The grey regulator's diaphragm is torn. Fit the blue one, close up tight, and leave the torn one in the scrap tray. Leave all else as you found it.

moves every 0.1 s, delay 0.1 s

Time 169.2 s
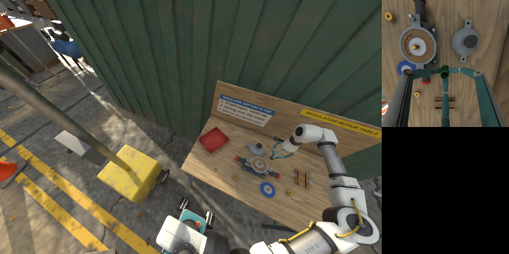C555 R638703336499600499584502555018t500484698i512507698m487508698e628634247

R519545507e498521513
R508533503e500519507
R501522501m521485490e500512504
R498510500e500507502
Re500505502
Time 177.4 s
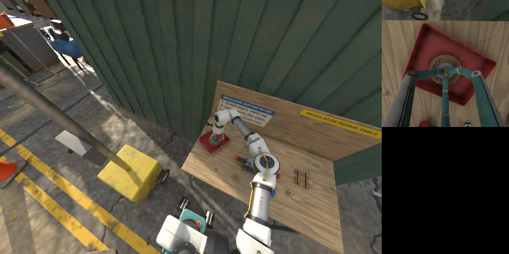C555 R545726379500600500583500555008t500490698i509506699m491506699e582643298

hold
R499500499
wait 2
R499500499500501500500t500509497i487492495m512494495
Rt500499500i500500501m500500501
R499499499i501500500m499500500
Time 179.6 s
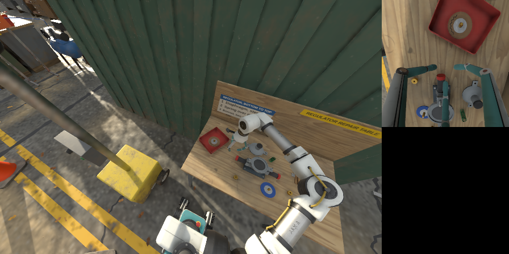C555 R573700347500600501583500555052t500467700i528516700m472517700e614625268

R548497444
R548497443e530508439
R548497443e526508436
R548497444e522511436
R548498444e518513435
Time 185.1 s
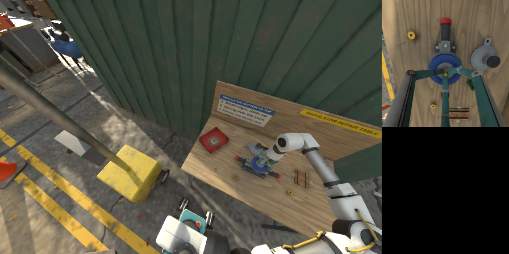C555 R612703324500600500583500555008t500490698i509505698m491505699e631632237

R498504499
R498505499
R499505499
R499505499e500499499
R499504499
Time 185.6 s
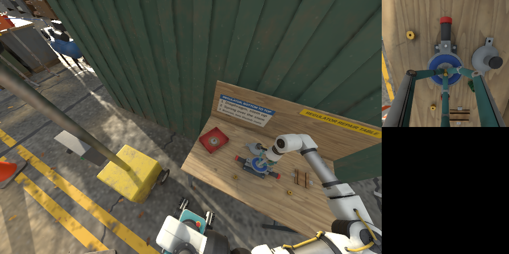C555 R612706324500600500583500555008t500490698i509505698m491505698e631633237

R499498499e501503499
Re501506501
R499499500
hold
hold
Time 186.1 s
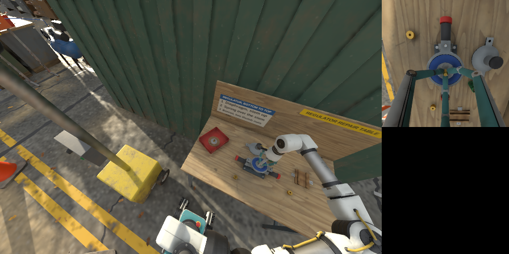C555 R612705324500600500583500555008t500490698i509505698m491505698e631633237

hold
R498498499500501500500t500515495i480487491m520487491
Rt500506498i492495497m509495497
Rt500499500i500501500m499500500
R499496500i501501500m499501500
R499491500t500499500i501501500m499501500
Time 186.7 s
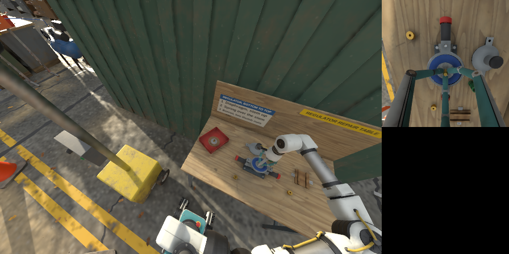C555 R612705324500600500584500554012t500488699i511506699m489506699e632633237

R499485500t500498500i501501500m499501500
R498474499t500496500i504502500m496502500
R500466500t500489500i509505500m490505500
R510466504t500484500i513508500m486508500
R522474510t500482501i515509501m484509501
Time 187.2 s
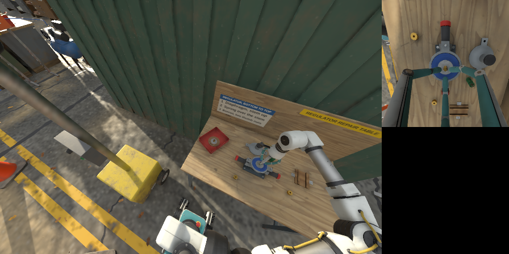C555 R612696324500600500584500554029t500479699i518510699m482510699e631631237

R537492517t500486501i513507501m487508501
R547510521m492505500e496504516
R552524522
R552531522
R548537520
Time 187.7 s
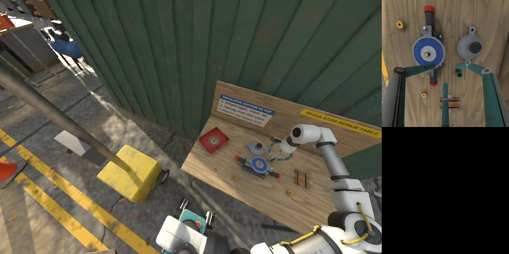C555 R631697332499600499584501554064t500462700i533519700m467519700e629630243

R543540518
R532538513
R519531508
R508519503
R501507501501499499500
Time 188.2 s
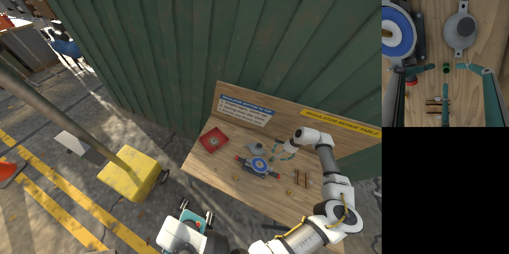C555 R646714339499600499584501554064t500462700i533519700m466519699e627639251

R499501500
hold
hold
R498506499t500503500i497499500m502499500
R499513498t500509500i492496500m507496500
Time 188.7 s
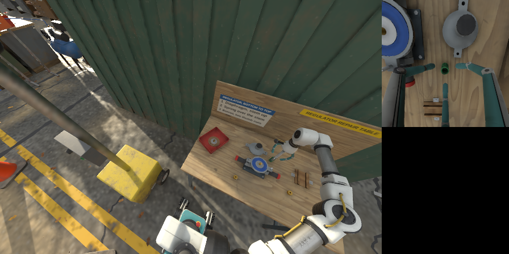C555 R647715340500600500583500555064t500462700i533519700m466519699e627640252

R499517498t500512500i489494500m510494500
R499515499t500512500i489493500m510494500
R498510499t500512500i489493500m511494500
R498505499t500506500i495497500m510494500
Rt500505500i495497500m504497500
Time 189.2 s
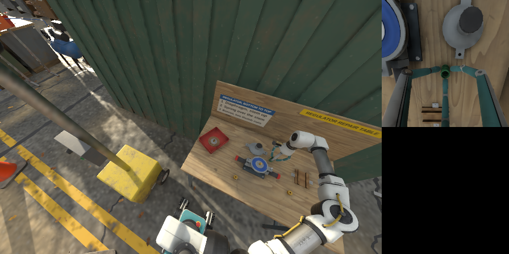C555 R647722339500600500584500555028t500480700i517510700m481511700e628643251

Rt500501500i498499500
Rt500507498i491495497m506497498
Rt500513495i483490493m516491494
Rt500512496i485491494m515492495
R498496500t500514496i483489493m517490493
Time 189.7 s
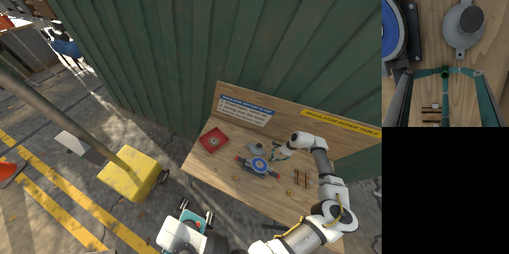C555 R647723339500600500584500555019t500484698i513508699m486508699e628643251

R497487499t500513496
R493476497
R483463493
R472455488
R462452484
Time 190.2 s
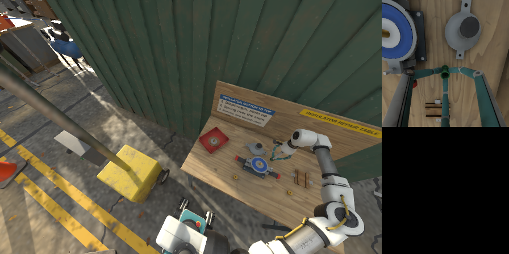C555 R644714338500600500583500555018t500484699i513508699m486508699e628640250

R456453481e502477481
R453456479
R451459479t500515495i481487492m518488492
R450464479t500517494i478485490m521486491
R452472479t500519493i476484489m523485490
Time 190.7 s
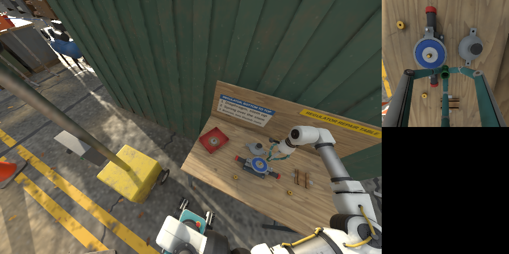C555 R625694329500600501583499555018t500484699i512508699m486508699e629630241

R462488484
R475503489i477484489
R488508495
R495505498
hold
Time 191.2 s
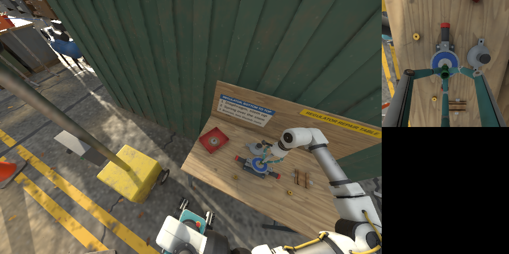C555 R612692324500600500584500555018t500485698i512508699m486508699e630628237

hold
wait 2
R498499500
R497500501
R497501501
R498503500i478483489m523485489
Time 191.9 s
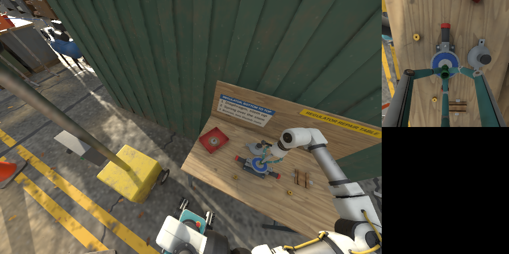C555 R612692324500600500583500555018t500485698i512508699m486508699e630628237

R499504499
R499505499
R499505500
R498505500
R498505500
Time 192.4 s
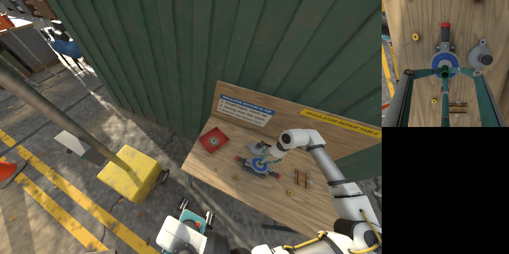C555 R612695324500600500583500555018t500484698i513507699m487508698e630629237

R498505499
R499505499
R499505499
R499505499i477483489m522484490
R498505500
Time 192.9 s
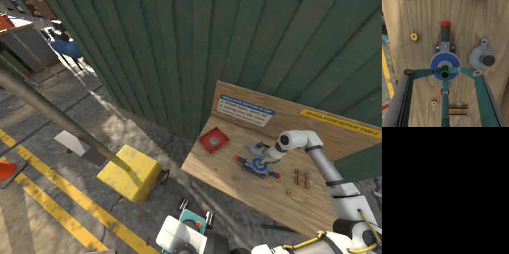C555 R612698324500600500583500555018t500484698i513507699m487508698e631631237

R498505500
R498504500
hold
R499502499
R499499500
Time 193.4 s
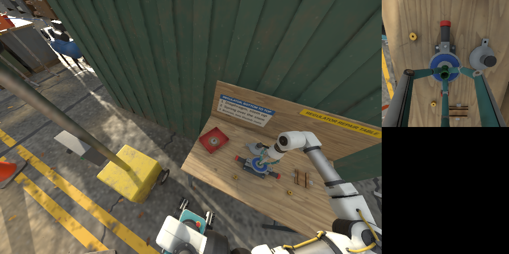C555 R612699325500600500583500555018t500484698i512507699m486507698e631631238

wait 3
R498499499
Ri478482489
Rt500513496i486488494m515490494
R499499499500501500500t500503499i496497499m504497499
R499498499t500499500i500501500m499500500
Rt500499500i501501500m499501500
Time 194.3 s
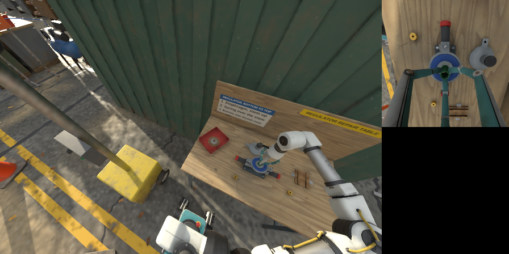C555 R612699324500600500584500555019t500483699i513507699m486508699e631631237

R498495500t500499500i501501500m499501500
R498489500t500498500i502501500m498501500
R498479500t500493500i508504500m494503500
R499465499500503500500t500487500i512507500m489506500
R500455503500511499500t500484500i515508500m486509500
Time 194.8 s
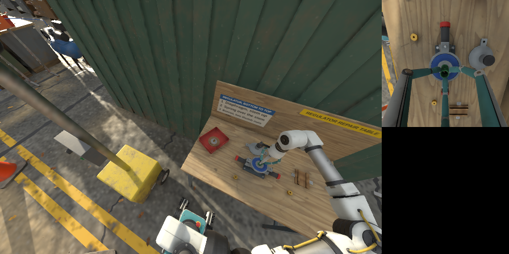C555 R612696324500600500584500554028t500479699i517510699m482510699e631630237

R503456512500531499500t500483501i515509500m485509501
R507468522500549500500t500487501i513507500m487508501e487481522
R510487530500561500500
R512503533500565500500m497502500
R512513532500566499500
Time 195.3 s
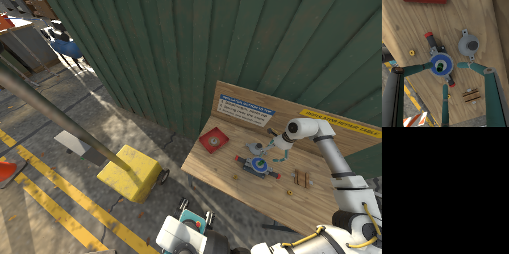C555 R615681333500600500600500496077t500455700i539522700m461522700e625623247

R511517530500567499500
R510519527500567499500
R509520525501567499500e491507523
R509520525501566499500e490507523
R508521525501566499500e489508523
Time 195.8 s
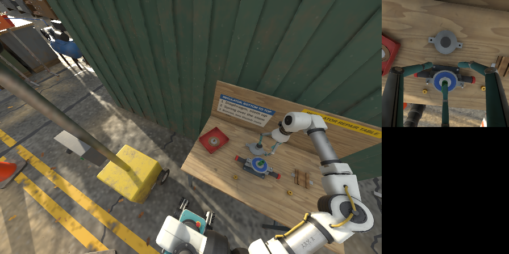C555 R620690346499600499547500412077t500455700i539522700m461522700e620625258

R509522526501566499500e487510527
R509525526500567499500
R509527526500567499500
R508530524501564499500
R507532520501557499500
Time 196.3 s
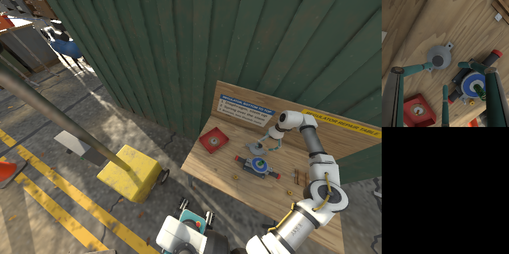C555 R625700356500600499458499409077t500455700i539522700m461522700e615629267

R505529514501545500500
R502519507500527500500
hold
R498500500501503499500
hold
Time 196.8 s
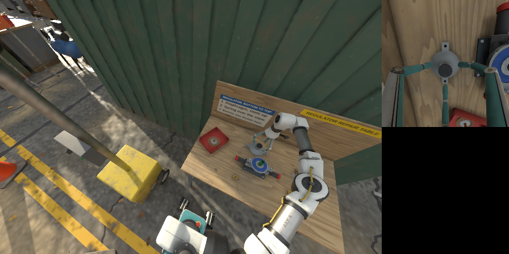C555 R627711362499600499414499449077t500455700i539522700m461522700e612636274

hold
R499499499500500500500
R498499499
R498501499t500504500i496498500m504498500
R498508499t500510500i492495500m508495500
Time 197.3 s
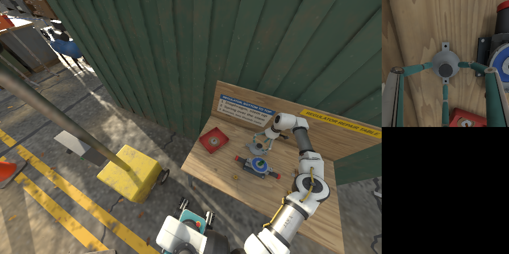C555 R627711363500600500413500450077t500455700i539522700m461522700e612636273

R499516499t500512500i489494500m511494500
R499520499t500513500i489494500m511494500
R499517499t500513500i489494500m511494500
R498511499t500503499i497498499m504498499
Rt500509497i489494497m511493496
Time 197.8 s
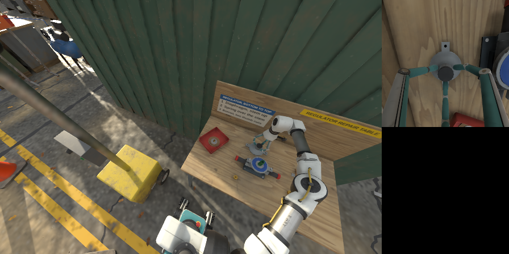C555 R627718362500600500413500450043t500473700i525514700m476514700e613639273

Rt500516495i481489494m520488493
R499499499t500521494i475486492m525485491
Ri476486491m526486491
Rt500513497i483491495m519490495
Rm519490494
R498495499
R498482499m520490494
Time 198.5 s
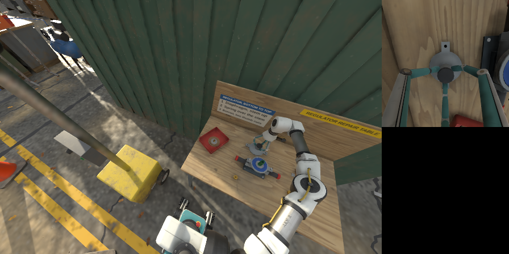C555 R627719363500600500413500450034t500478699i521512699m479512699e613639273

R497465497
R496444493500499500500t500514496i479489493m521488493
R493431486t500516495i476488491m524486491
R490427478500499500500t500518494i473487490m526485490e503465483
R487430470500499500500m527485490e506462475
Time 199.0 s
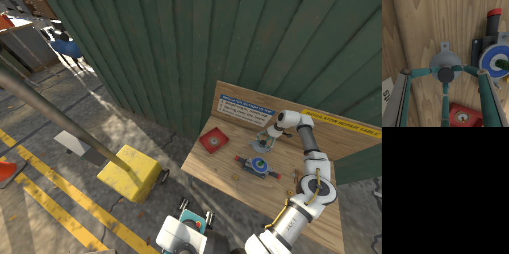C555 R626700360500600500414500449034t500478698i521512699m479513699e613631271

R484435461500498500500
R481441453
R478447447499498500500
R477457444
R477473444
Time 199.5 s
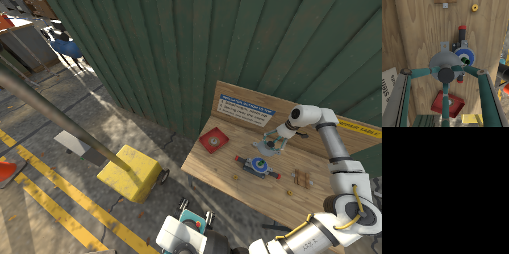C555 R619673341500600501415501447034t500479698i521512699m479513699e618615254

R480495450499499501500
R485525465
R491546480499499501500t500517495i472488490m527484489e515520481
R495551492e511520492
R497541497e508516495
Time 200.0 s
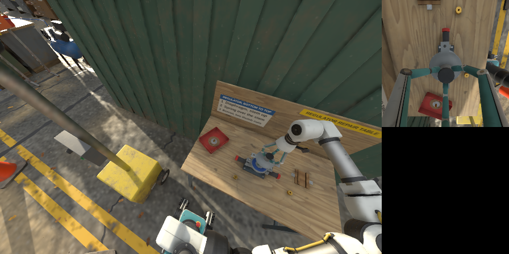C555 R612680324500600500416500446034t500479698i521512699m479513699e626616237

R497523499m527486490
hold
hold
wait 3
R499499500500501500500
R499501500
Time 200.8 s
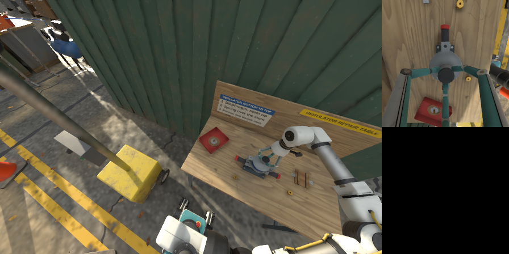C555 R612689324500600500416500446034t500479698i520513699m479513699e628620236

R499503500
R499504499
R498504499
R498504499m528487490
R498505500
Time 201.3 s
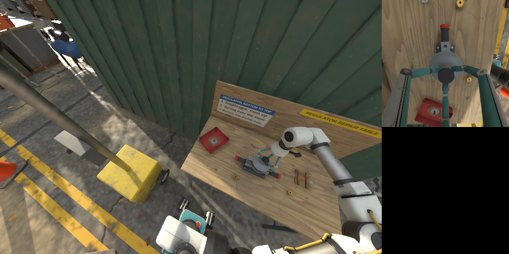C555 R612691324499600500415499447034t500479698i520513699m479513699e628621236

R498505500
R498505499
R498505499
R499505499t500516495i472488489
R499505499
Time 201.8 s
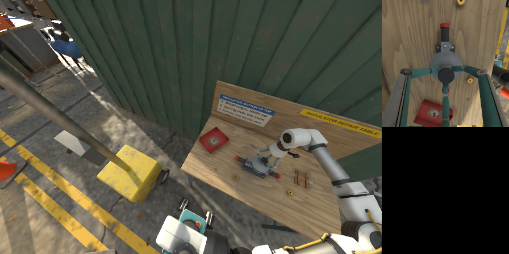C555 R612694324499600500415499447034t500479698i520513699m479513699e628622236

R499505499
R498505500
R498504500
R498503500
R499498499t500516496i472489490
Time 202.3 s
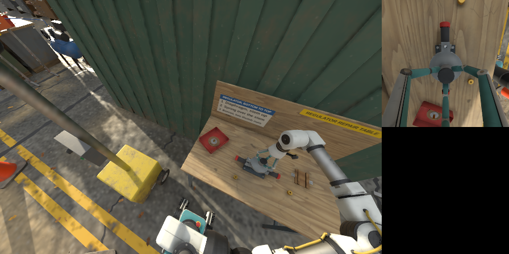C555 R612696324499600500415499447034t500479698i520513699m479513699e629623237

hold
hold
hold
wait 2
R498499500500500499500t500508498i485494496m515493496
Rt500499500i500500501m500500501
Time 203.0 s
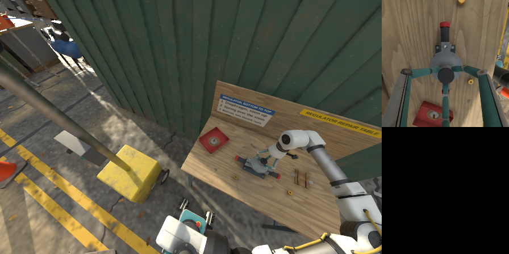C555 R612696324499600500415499447034t500479698i520513699m479513699e629623236

R498498499i501500500m499500500
Rt500499500i501501500m499501500
R499498499t500499500i501501499m499501499
R499496500501499499500t500498500i502501500m498501500
R498491500t500490500i507504500m493504500
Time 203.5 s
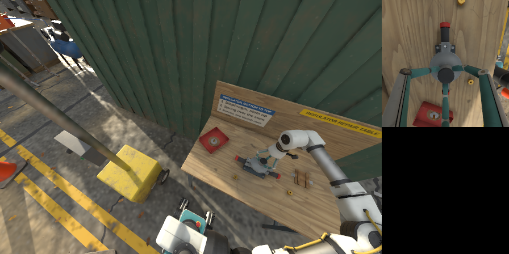C555 R612696324500600500415500447039t500476699i522514699m476514699e629623236

R498483500t500485501i512506501m489506500
R498471499t500487501m491505500
R500462498500498500500
R507462491500492500500t500498500
R517471482499484500500
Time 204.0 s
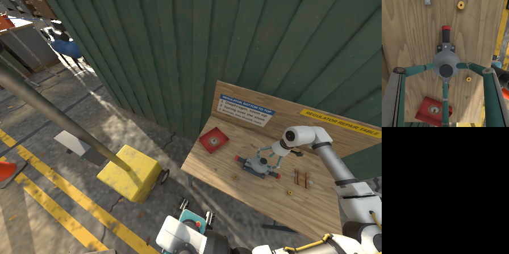C555 R613684323501600501418501443067t500460700i534520700m465520700e628619235

R531492470499475500500
R540511462500467500500e514519462
R544528458500460500500e515525456
R544535458500456500500
R543539459500453500500
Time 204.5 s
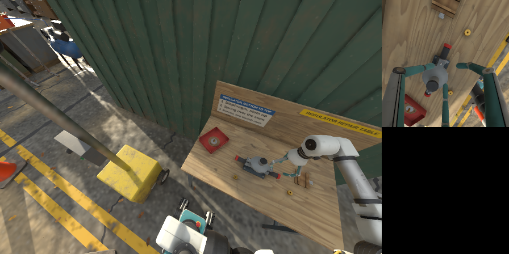C555 R629687310500600501450501413068t500460700i534520700m465521700e632624223

R543540460500452500500
R542541461500453499500
R540543462500454499500
R538546464500457499500
R534547466500461499500
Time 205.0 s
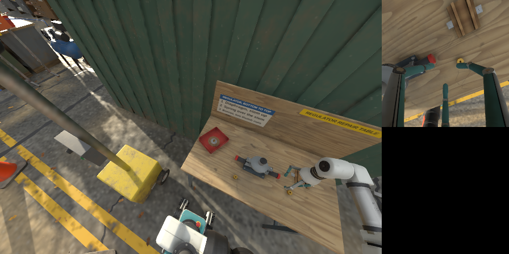C555 R648706293499600501519501402068t500460700i534520700m465521700e635638205

R525544475500470499500
R515536484500479500500
R507522492500488500500
hold
hold
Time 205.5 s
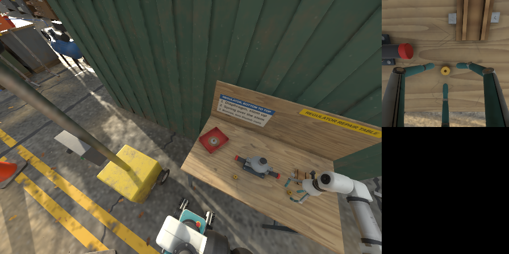C555 R657723285499600500554501416068t500460700i534520700m465521700e635646197

R498498500e500497501
hold
hold
R498504499t500503500i497498500m502498500
R498510500t500509500i492495500m507495500
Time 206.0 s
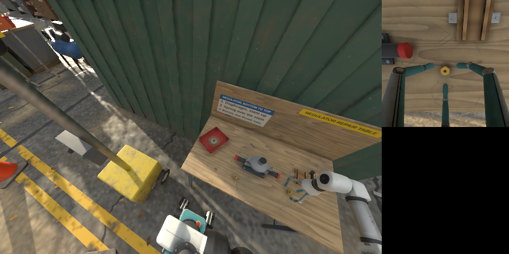C555 R658724285499600501554501416067t500460700i534520700m465520700e636646198

R498512500t500512500i489494500m510494500
R498511500t500513500i489494500m511494500
R498507499t500513500i489493500m511494500
R498503499t500506500i495497500m510494500
Rt500505500i495497500m505497500
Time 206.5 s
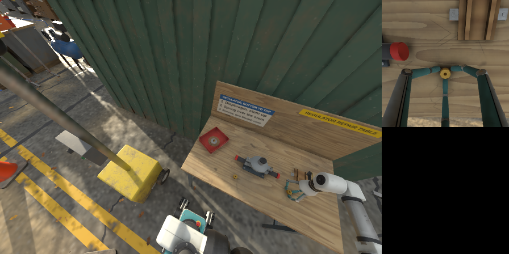C555 R657729285499600501554501416031t500479700i519511700m480511700e636647198

Rt500502499i497499499
Rt500508498i491495497m507496497
Rt500512496i486491495m513492495
Rt500513496i484490494m516491494
R499496500i483490494m516491494
